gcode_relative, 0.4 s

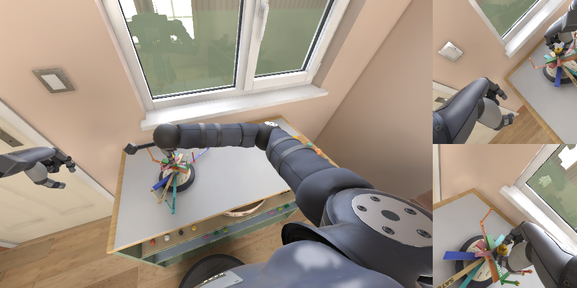R 544 -28 162, 0 0 -100, 100 -5 0, 11, tips 14 28 124, 16 66 125, 6 44 65, -9 40 58, -21 40 53. L 501 253 269, 2 -1 -100, -94 33 -2, 20, tips 15 -22 125, 15 -72 126, 6 -43 74, -10 -40 66, -21 -39 60. Base. Head -26 46. Camera 123 -33 624, 63 -30 -72, -43 -90 0

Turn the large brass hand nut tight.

T1 G91 G1 X0.1 Y0.2 Z-1.2 A-0.3 B0.1 C36.8 S17.0
T1 M100 (thumb) -0.8 -5.2 0.3
T1 M100 (index) 0.1 6.5 0.1
T1 M100 (middle) 0.1 -0.1 1.0
T2 G91 G1 X0.0 Y0.0 Z0.0 A0.0 B0.0 C0.0 S20.2
